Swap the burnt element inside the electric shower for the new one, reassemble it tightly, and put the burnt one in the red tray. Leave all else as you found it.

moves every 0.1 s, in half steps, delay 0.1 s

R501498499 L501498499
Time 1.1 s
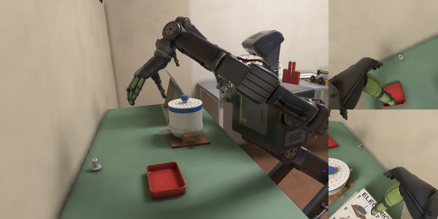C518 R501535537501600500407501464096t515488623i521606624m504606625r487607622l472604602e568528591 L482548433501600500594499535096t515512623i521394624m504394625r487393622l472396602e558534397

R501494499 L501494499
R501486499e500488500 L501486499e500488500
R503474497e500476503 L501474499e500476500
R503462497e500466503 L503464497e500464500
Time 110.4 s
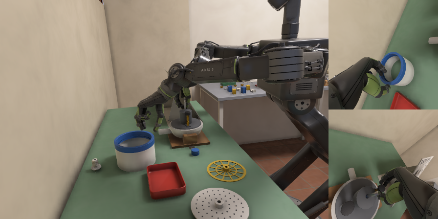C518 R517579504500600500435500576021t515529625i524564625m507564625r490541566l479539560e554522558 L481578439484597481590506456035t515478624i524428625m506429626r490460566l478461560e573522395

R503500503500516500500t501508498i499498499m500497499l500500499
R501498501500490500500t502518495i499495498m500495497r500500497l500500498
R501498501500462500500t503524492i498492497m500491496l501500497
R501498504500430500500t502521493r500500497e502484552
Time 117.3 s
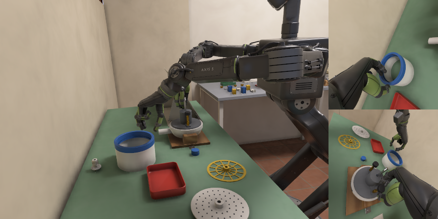C518 R517578504500600500438500421028t514524624i524567625m505568625r490542557l478541551e561521593 L481577439484597481590506456035t515478624i524428625m506429626r490460566l478461560e573522395

R501498501500580500500m501501500r500499506l501499505e485536475
R500498503500594500500t500501500i500499500
R501498501500600500500i500499500r500500504l500500502
R501498501500598500500l500500502
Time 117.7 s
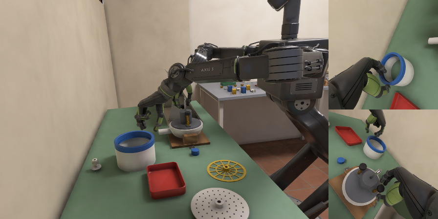C518 R517578504500600500404500474033t515523624i524571625m506570625r490541563l479540557e557525585 L480577439484597481590506456035t515478624i524428625m506429626r490460566l478461560e573522395

R501498501500570500500r500500502
R504498502500530500500l500500502
Rr500500501
Rl501500501
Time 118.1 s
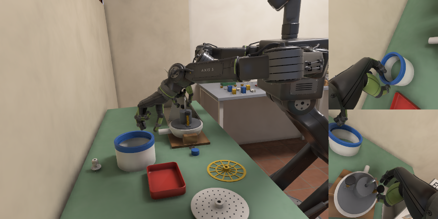C518 R517578504500600499401500514032t515523624i524571625m506570625r490541565l478539559e555525578 L480578439484597481590506456035t515478624i524428625m506429626r490460566l478461560e573522395

hold
hold
R500500500501546499500t500504500i500496500m500496500
R501502501501588499500e486500417
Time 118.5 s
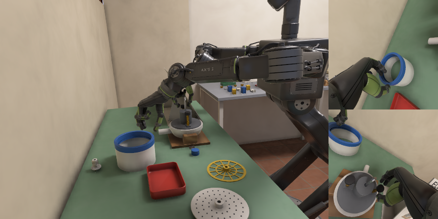C518 R517578505500600500402500519032t515523624i524570625m506570625r490540566l479539559e555526574 L481577439484597481590506456035t515478624i524428625m506429626r490460566l478461560e573522395

R504504499500586500500t500504500i500495500m500496500e492480418
R503502500500568500500t500504500i500495500m500496500e498464431
R503500503500554500500i500495500m500496500e503460445
R503498503500542500500t500503500i500495500m500496500
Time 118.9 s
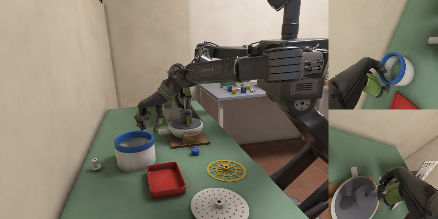C518 R517579504500600500429500571022t515528624i524564625m506565625r490540566l479539559e554519559 L480578439484597481590506456035t515478624i524428625m506429626r490460566l478461560e573522395

R503498503500528500500i500499500m500499500e501496472
R503498503500514500500t502511497i499496498m500497498r500500498l500500499
R503498503500488500500t503519494i498492497m499493497r500500497l500500497
R503498503500462500500t503521493i498491497m499491496
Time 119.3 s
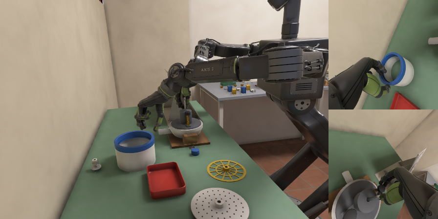C518 R517579504500600500442500581019t515529624i524563625m507563625r490540565l479539559e554518557 L480577439484597481590506456035t515478624i524428625m506429626r490460566l478461560e573522395

R501498504500432500500i498489497r500500497
R500498503500406500500r500500497l501501498
R500496503500396503500l501501498
R501496501499394501500t501520493r500500497l500501498
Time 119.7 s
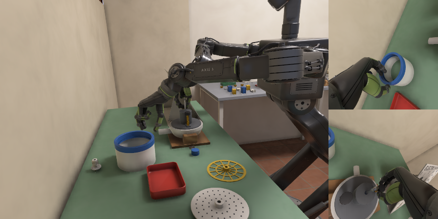C518 R517579504501600500407501538017t516530624i523563625m506562624r490540561l479540556e555517572 L481577439484597481590506456035t515478624i524428625m506429626r490460566l478461560e573522395

R501496501500392500500e521508590
R501496501500394500500r500501497l500500498
R503496500499404501500e522512564
R503496500497414503500t500520493r500501498l500501498
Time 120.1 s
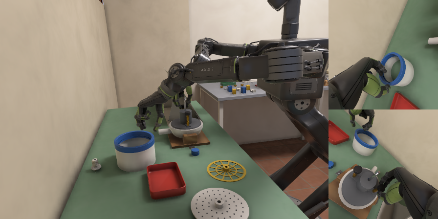C518 R517579504501600501408501461017t516531624i523563625m506562624r490541558l479541553e560519589 L480578439484597481590506456035t515478624i524428625m506429626r490460566l478461560e573522395

R503496500499418501500
R503496500499422501500r499501498l500501498
R503496500499426501500
R503496500499444501500
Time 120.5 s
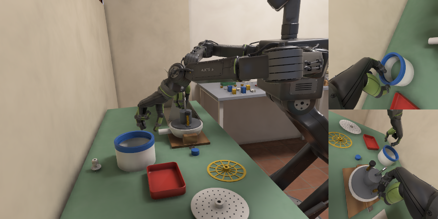C518 R517579504500600500446500416017t515531624i523563625m506562624r490542556l478542551e561524594 L480577439484597481590506456035t515478624i524428625m506429626r490460566l478461560e573522395

R504496499500472500500
R504496499
hold
hold
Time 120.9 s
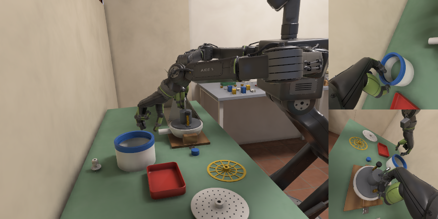C518 R517579504500600500464500407017t515530624i523563625m506562624r490542556l478542551e561526594 L480577439484597481590506456035t515478624i524428625m506429626r490460566l478461560e573522395

R503496500500502500500t500510497i499494498m500496498
R503496500500508500500t501500500i500499500m500499500
R503494500500524500500t500498500i500502500m500502500e501476499
R503490500500542500500t500497500i500505500m500504500
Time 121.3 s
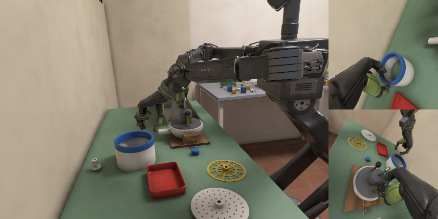C518 R517579504501600500456500410020t515528624i523562625m506563625r490542556l478542551e561524594 L480578439484597481590506456035t515478624i524428625m506429626r490460566l478461560e573522395

R504492502501558501500t500495500i500509500m500507500r500499502l500499501e500484497
R503496503500568500500t501495500r500499506l501497503e495520494
R500498503500578500500t501497500i500504500r500499505l501498505e487542480
R501500504500590500500t500499500m501501500
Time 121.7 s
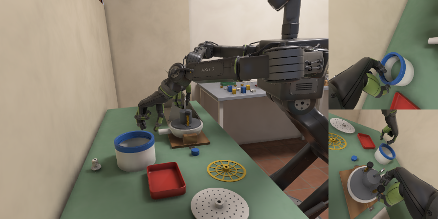C518 R517578504501600500418501442032t515523624i523571625m506570625r490541560l479539554e560526592 L481577439484597481590506456035t515478624i524428625m506429626r490460566l478461560e573522395

R500498503500598500500i500499500r500500502l500500502
R501498501500598500500r500500502l500500503
R503498500500584500500r500500502
R503498503503546500500r500500502l500500503
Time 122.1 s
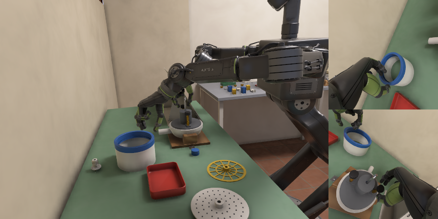C518 R517577504500600499400500508032t515523624i523570625m507570625r490541563l478539557e556526579 L481578439484597481590506456035t515478624i524428625m506429626r490460566l478461560e573522395

R504500504503514500500r500500502
Rr500500502
Rl501500501
Rr500500501
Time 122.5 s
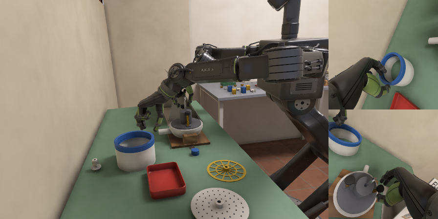C518 R517578504500600500401500514032t515523624i523570625m507570625r490541565l478539559e555526577 L480577439484597481590506456035t515478624i524428625m506429626r490460566l478461560e573522395

R501498499500502500500t500503500i500497500m500497500
R501500501499536499500t500504500i500495500m500496500
R501502501499578499500t500504500m500496500e488502432
R503502500500586500500t500504500i500495500m500496500e490486419
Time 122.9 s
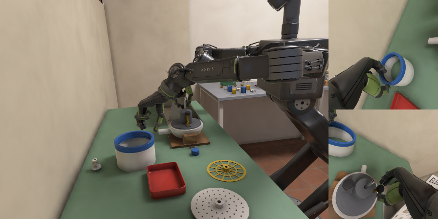C518 R517578504500600499409501541025t515526624i523566625m507566625r490541566l479539560e554526570 L481577439484597481590506456035t515478624i524428625m506429626r490460566l478461560e573522395

R503500500503574500500t500504500i500495500m500496500e498462431
R503500503500556500500i500495500m500496500e501464442
R503500503500542500500t500499500i500501500m500496500
R504500504500530500500t501505499i500497499m500498499
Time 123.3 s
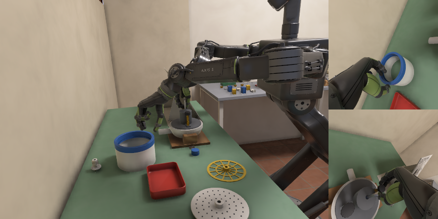C518 R517579504500600500437500577020t514528624i524563626m507563625r490541566l479539560e554521558 L481578439484597481590506456035t515478624i524428625m506429626r490460566l478461560e573522395

R503500503500520500500t502514496i499493497m499495497r500500498l500500498
R501498501500496500500t502519494i499490497m499493497r500500497
R501498501500468500500t502515496i499492498m500495498l501500497e501490521
R503496503500434500500r500500497
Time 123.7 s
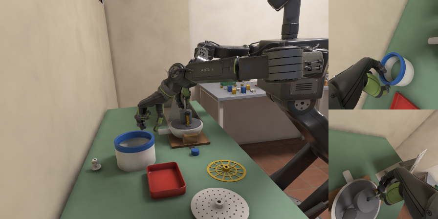C518 R517579504500600500434500576017t514530624i524562625m506562624r490541563l479539558e554521559 L480577439484597481590506456035t515478624i524428625m506429626r490460566l478461560e573522395

R501496501500408500500r500500497l501501497e507478575
R500498503500398500500t502515496i498491497m500495498
R501498501499394501500t502516495m499494498r500500497l500500498
R501496501499392501500t502518494i498490496m499493497l500500498e521508593
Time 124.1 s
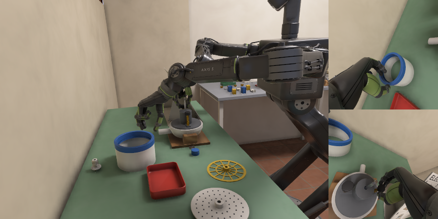C518 R517579504500600500401500511018t515530624i524562625m506562624r490541560l479540555e556518577 L481577439484597481590506456035t515478624i524428625m506429626r490460566l478461560e573522395

R503496500500394500500t502520493i498489496m499492497r500501497l500500498
R503496500499402501500l500501498e523512569
R503496500499414501500r500501498l500501498
R501496501499420501500r500501498
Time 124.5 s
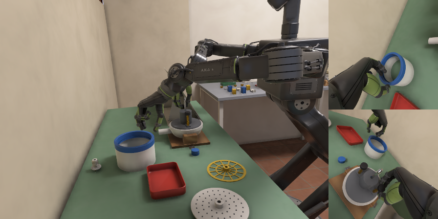C518 R517579504500600501419501441017t515530624i524562625m505562625r490541557l479541552e560520591 L480578439484597481590506456035t515478624i524428625m506429626r490460566l478461560e573522395

R501498501497422500500
R500498503499424499500
R501496501500438500500
R503490500499466501500
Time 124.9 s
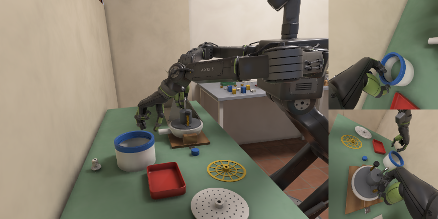C518 R517578504500600500461500408017t515531624i524562625m505562625r490542556l478541551e561526593 L480577439484597481590506456035t515478624i524428625m506429626r490460566l478461560e573522395

R504486502
hold
hold
hold
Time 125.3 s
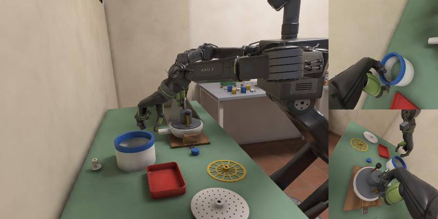C518 R518577504500600500466500406017t515531624i524563625m505562625r490542556l478541551e561526594 L481577439484597481590506456035t515478624i524428625m506429626r490460566l478461560e573522395

R501498501
hold
hold
R501496504
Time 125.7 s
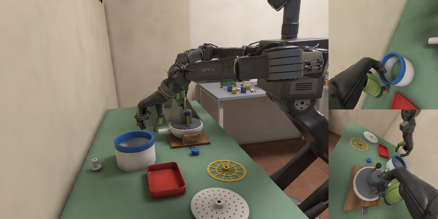C518 R517577504500600500465500406017t515531624i524563625m505562625r490542556l478541551e561526594 L480577439484597481590506456035t515478624i524428625m506429626r490460566l478461560e573522395

hold
hold
hold
R507468502e500480497 L521480519504524499500t500499500m500502499
R517444503500502500500e505468506 L541466538509550497500t501491499i499503500m500505499r500500499l501499498
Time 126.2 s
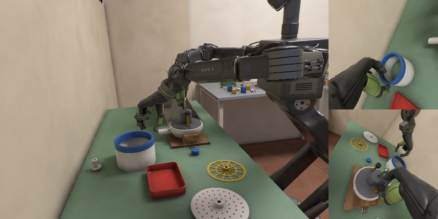C518 R517576504500600500465500406017t515531624i524563625m505562625r490542556l478541551e561524594 L481577439484597482589506454035t515478624i524428625m506429626r490460566l478461560e574522394

R548460510500504500500e516474526 L560466553511562500500t500497500i500501500m500502499r500500501l501500500
R577494518500508500500e525482542 L573478566513566499500t501489498i499505499m500505499r500500498l500499498
R591520524500508500500e529490546 L577486573513568499500t500504501i500500501m500498501r500500501l500500501
R590530523500506500500 L574486576513568499500i500499501m500497501
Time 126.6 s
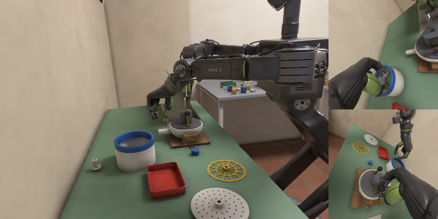C518 R529571507500600500461500408017t515531624i524563625m505562625r490542556l478541551e566520602 L494572452480598499559511420023t516471623i523432625m506433624r490460565l479461558e579525390

R577546518499506499500t502519494i498488496m501492497r499501500l500501500 L568488570511564498500
R563558515499508499500 L563490564510558496500
R548566510501508499500 L557490559510554496500
R531564507501506499500 L553492551511548498500
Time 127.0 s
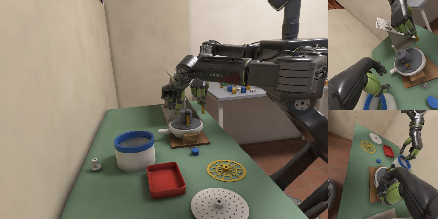C518 R545582511500600500456500410017t514530624i524562625m507562625r490543556l478542551e569524607 L508569468484598515517518403032t515477624i523430626m506429625r490460566l479461560e576529391

R518560505 L545494545509544497500
R511554503500504500500t502516495i497489497m499494497 L538498538507540499500e475508523
R504544502t502513496i498491497m499495498 L531504531507534499500
R504536502e497520494 L525508524506528497500
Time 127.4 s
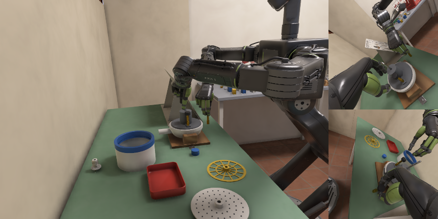C518 R548595511500600500453500412017t514530624i524562625m506562625r489543556l478542551e569533608 L517569477492596526486524404032t515477624i523430626m506429625r490460566l479461560e572532395

R501524501e497510494 L514510515504520499500
R500514500 L507512507503512500500
R503508500 L504508502500506500500
Rt502515496i498491497 L503498500500502500500
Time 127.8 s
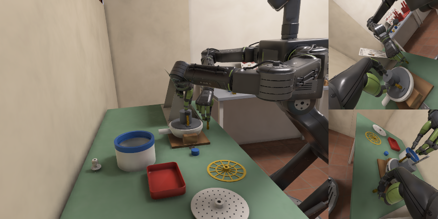C518 R548600511500600500453500412017t514530624i524562625m506562624r489543556l478542551e569534607 L520571480496596529474527408032t515477624i523430626m506429625r490460566l479461560e570534398

Rt503517495i498490497m500494498
Rt503519494i498489496m500493497
Rt503520494i498488496
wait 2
L501498499
hold
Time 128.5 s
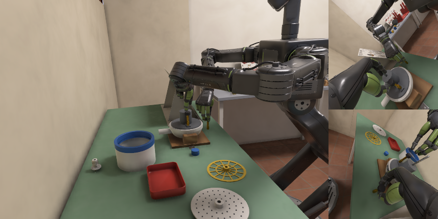C518 R548600511500600500453500412017t514530624i524562625m506562624r489543556l478542551e569534607 L520571480496596529473527408032t515477624i523430626m506429625r490460566l479461560e570534398

hold
hold
Rt502510498i499494499m500496499 L504518502
R504500502t500501500i500499500m500499500 L504538502
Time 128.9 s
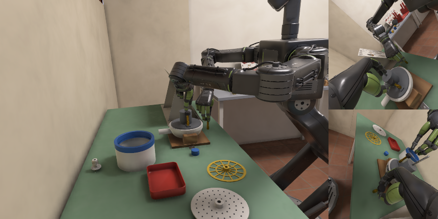C518 R548600511500600500453500412017t514530624i524562625m506562624r489543556l478542551e569534607 L520573480496596529473527408032t515477624i523430626m506429625r490460566l479461560e570535398

Rt500498500i500502500m500502500 L503538500
R503498500t500496500i500504500m500504500 L501526501
Rt500495500i500507500m500507500r500499502l500499501 L501512501
R501490501t501495500i500507500m500507501r500498504l501498505
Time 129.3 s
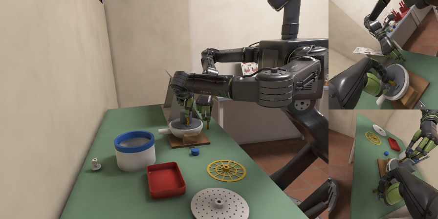C518 R548600511500600500453500412026t514526624i524566625m506566625r490543556l478542551e569534607 L520579480497596529473527408032t515477624i523430626m506429625r490460566l479461560e570538398

R501468501t501498500i500504500r500499503l500499503
R503446500r500499506l501498503
R503442500l501498503
R503454500r500499505
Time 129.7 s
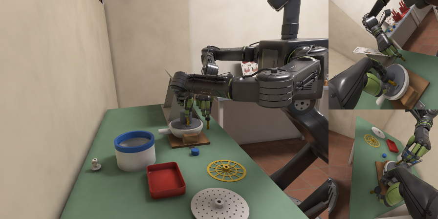C518 R548591511500600500453500412032t515523624i524570625m506571625r490541563l478539556e569529608 L520579480496596529473527408032t515477624i523430626m506429625r490460566l479461560e570538398

R501474501r500500502l500500502
Rr500500502l500500501
Rl500500501
Rl501500501
L504498502499508501500t500494500i500506500m500505500
